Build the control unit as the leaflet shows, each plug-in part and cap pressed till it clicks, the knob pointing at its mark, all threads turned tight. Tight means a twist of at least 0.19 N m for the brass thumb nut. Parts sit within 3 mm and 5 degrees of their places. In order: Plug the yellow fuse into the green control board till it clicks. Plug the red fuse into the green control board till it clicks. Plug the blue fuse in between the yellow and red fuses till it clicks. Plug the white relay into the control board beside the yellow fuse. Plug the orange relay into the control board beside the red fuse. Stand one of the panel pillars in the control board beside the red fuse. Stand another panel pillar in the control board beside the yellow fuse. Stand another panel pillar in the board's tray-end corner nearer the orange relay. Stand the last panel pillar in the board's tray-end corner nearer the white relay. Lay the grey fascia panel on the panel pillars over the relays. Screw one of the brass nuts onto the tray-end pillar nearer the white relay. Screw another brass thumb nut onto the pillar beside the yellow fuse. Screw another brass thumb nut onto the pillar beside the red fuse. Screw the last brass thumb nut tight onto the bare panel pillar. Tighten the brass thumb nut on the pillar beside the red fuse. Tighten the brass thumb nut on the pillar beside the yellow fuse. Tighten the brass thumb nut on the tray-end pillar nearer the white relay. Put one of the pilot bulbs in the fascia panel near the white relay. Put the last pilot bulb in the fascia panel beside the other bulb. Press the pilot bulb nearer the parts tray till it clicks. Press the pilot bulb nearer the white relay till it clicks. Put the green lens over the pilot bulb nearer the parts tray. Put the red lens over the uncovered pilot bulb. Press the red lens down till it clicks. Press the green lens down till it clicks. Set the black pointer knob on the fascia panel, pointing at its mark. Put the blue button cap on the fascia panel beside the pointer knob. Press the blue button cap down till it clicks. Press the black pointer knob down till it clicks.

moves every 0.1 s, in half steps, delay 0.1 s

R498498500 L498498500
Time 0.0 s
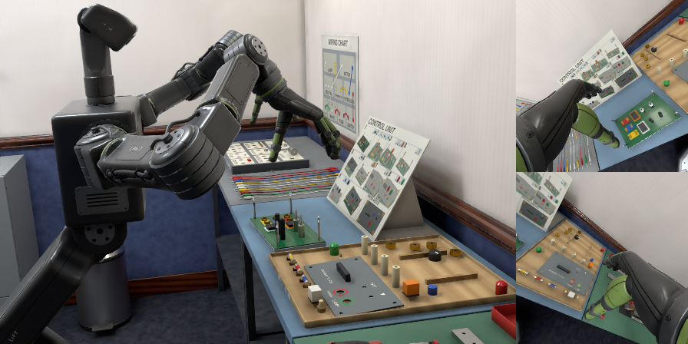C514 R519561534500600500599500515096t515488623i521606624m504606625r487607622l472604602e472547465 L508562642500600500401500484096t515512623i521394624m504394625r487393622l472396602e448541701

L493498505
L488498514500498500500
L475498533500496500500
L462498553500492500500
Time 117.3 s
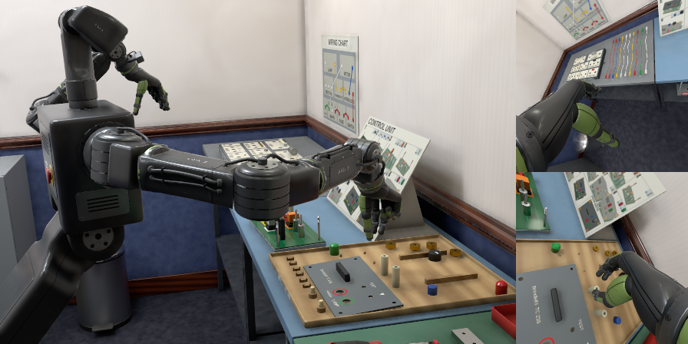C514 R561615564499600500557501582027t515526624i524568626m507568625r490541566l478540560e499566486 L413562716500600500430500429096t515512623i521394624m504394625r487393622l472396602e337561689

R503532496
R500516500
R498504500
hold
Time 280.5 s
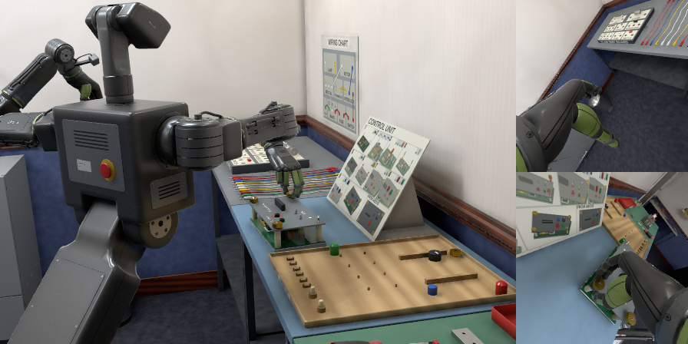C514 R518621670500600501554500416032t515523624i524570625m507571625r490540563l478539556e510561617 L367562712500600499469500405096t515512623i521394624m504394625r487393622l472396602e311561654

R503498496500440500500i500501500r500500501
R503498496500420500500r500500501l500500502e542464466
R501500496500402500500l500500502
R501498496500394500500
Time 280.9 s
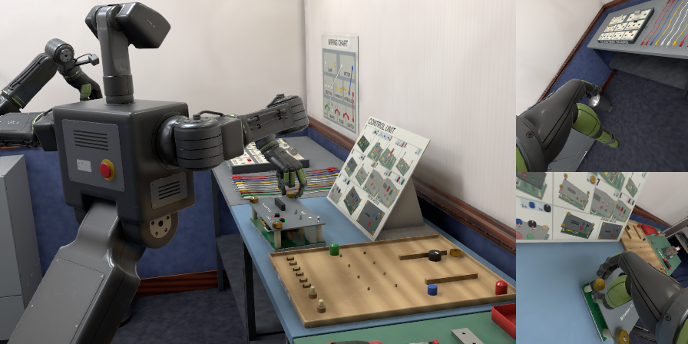C514 R518621670501600501585500448033t515523624i524571625m507571625r490540566l479539558e517554612 L367562712500600500469500405096t515512623i521394624m504394625r487393622l472396602e311561654

R500498498500392502500
R498498498498392502500
R499498496498392500500
R501500496500392500500e552490421
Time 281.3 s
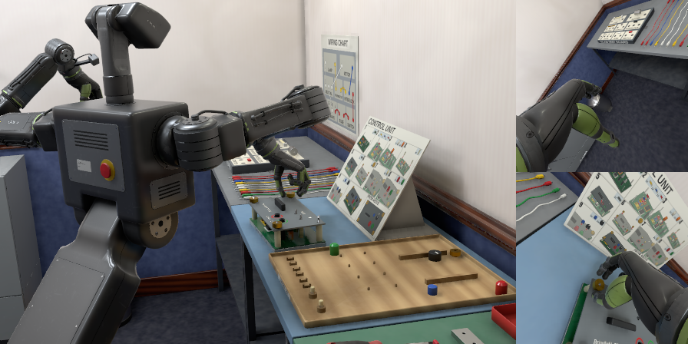C514 R518621670500600501597500526033t515523624i524571625m507571625r490540566l479539559e530549599 L367562712500600500469500405096t515512623i521394624m504394625r487393622l472396602e311561654

R500500498500392502500
R498498498500398502500e535494432
R501498496500406502500
R500498498500416502500
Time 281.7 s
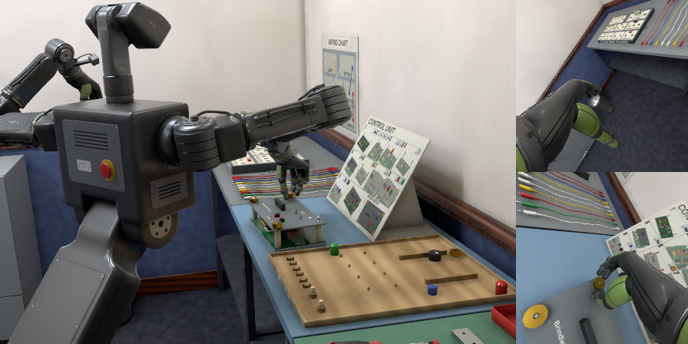C514 R518621670500600501557499582033t515523624i524571625m507571625r490540566l479539559e539547583 L367562712500600500469500405096t515512623i521394624m504394625r487393622l472396602e311561654

R502500498500430502500e508492477
R502498498500440502500
R502498498500442500500
R500498500500442500500e510542489
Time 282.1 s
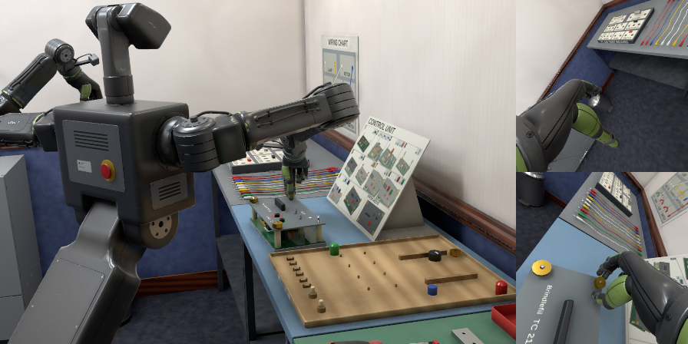C514 R517620669500600500497500600033t515523624i524571625m507571625r490540566l479539559e541546577 L367562712500600499469499405096t515512623i521394624m504394625r487393622l472396602e311561654

R500498500500440500500e509568493
R500498498500438502500e504576501 Le500504500
R499500496500434502500e494580511
R498496498502422500500e483576532 Le498498500
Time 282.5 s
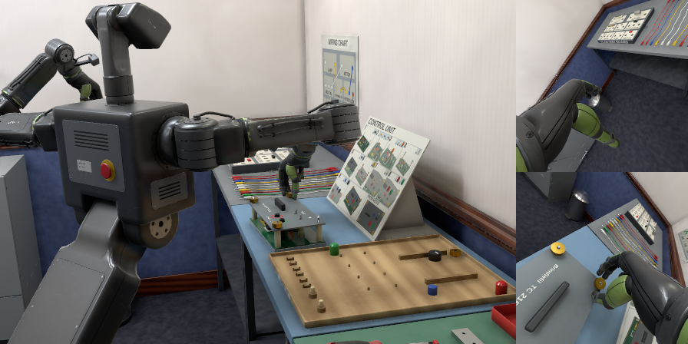C514 R518620670500600500455500589033t515523624i524571625m507571625r490540566l479539559e543558576 L367562712500600500469500405096t515512623i521394624m504394625r487393622l472396602e311561654

R500498498502410500500
R500500498500414500500
R500492500500428500500
R501496496500454500500
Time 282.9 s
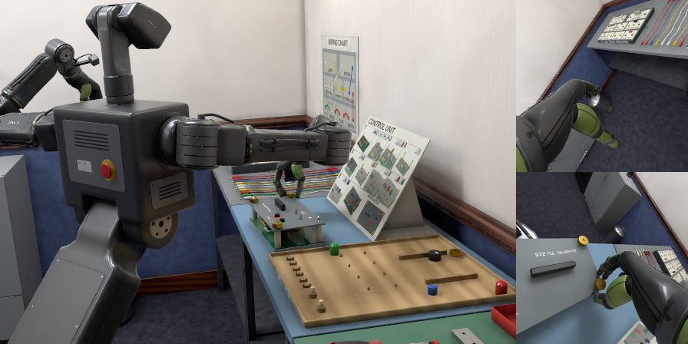C514 R518620670500600501413499549033t515523624i524571625m507571625r490540566l479539559e538569586 L367562712500600499469499405096t515512623i521394624m504394625r487393622l472396602e311561654

hold
hold
Rt500503500i500498500m500497500
Rt500505500i500494500m500495500
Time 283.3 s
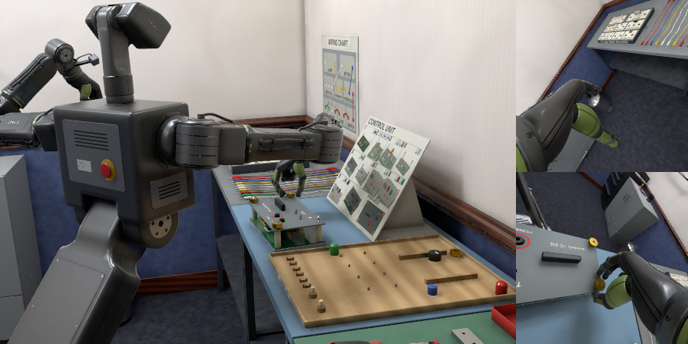C514 R518620669500600501405499530033t515523624i524571625m507571625r490540566l479539559e535570591 L367562712500600500469500405096t515512623i521394624m504394625r487393622l472396602e311561654

Rt500505499i499498500m500498499r500500499l500500499
Rt500503500i500496500m500495500r500500499l501500500
Rt500503500i500496500r499500500
Rt500497501r500500501l500500501
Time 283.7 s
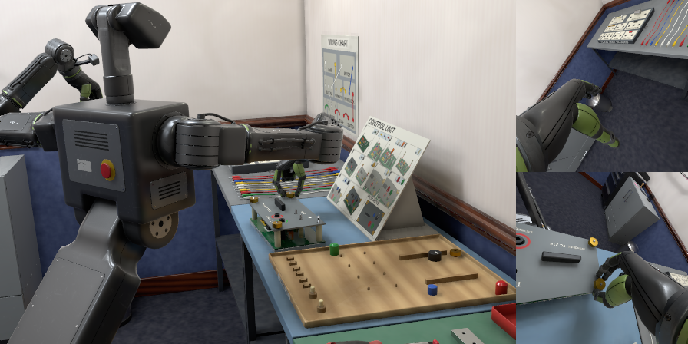C514 R518620670500600501405500530025t515527624i524567625m507567625r490540566l479539559e535569591 L367562712500600500469500405096t515512623i521394624m504394625r487393622l472396602e311561654

Ri500496500m500501500
Rt500501500i500501500m500499500
Rt500507499i499499500m500497499r500500499l500500499
Rt501512497i499497499m499494498r500500497l501500497
Rt501513497i499495499m499494498
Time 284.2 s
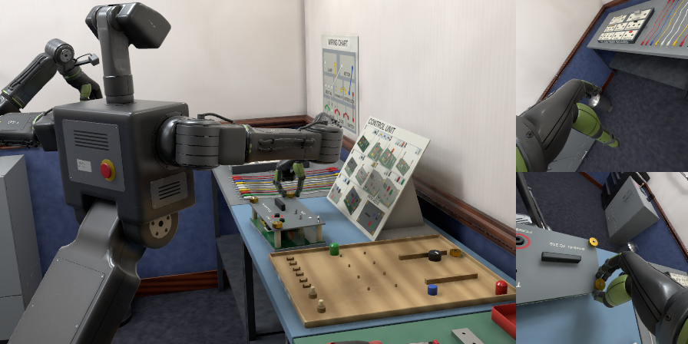C514 R518620670500600501405500530022t515527624i524564625m507564625r490540566l478539560e535569591 L367562712500600500469500405096t515512623i521394624m504394625r487393622l472396602e311561654

Rr500500497l501501497
Ri500495499m500493498r500500497l501501497
R500498498500520500500r500500497
R500500498500546500500r500500497l500500498
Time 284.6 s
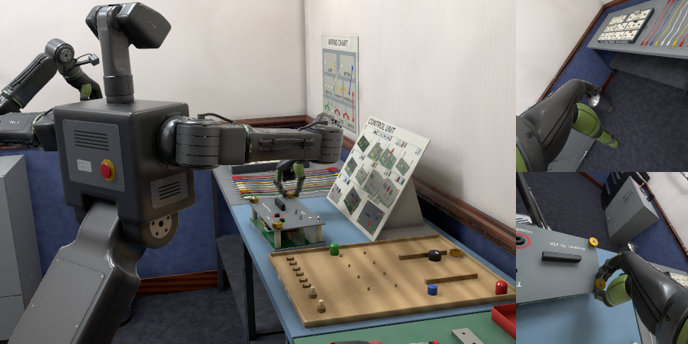C514 R518620670500600501405500532019t515529624i524562625m506563625r490540562l479540555e535569591 L367562712500600500469500405096t515512623i521394624m504394625r487393622l472396602e311561654

R500500498502570498500m500494498r500500497l500500498
R500500498500588498500l500500498e535480432
R501500496500588500500t501513496i498494498m500493497r500501497l500501498
R501502496502580500500t501515496m500492497
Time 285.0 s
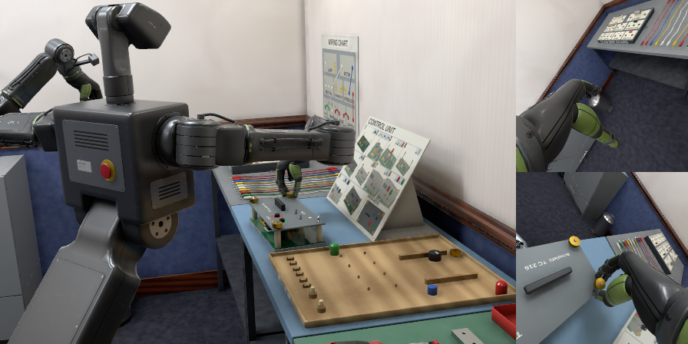C514 R518620670501600501435500576019t515529624i524562625m506563625r490540559l479540553e541568580 L367562712500600500469500405096t515512623i521394624m504394625r487393622l472396602e311561654

R502502498502576500500t502516495i498493497l500501499
R502502498500574500500i499493498r499501499l500501499
R503502496500572500500e500490498
R503502496500574500500r500501499 Le498498498
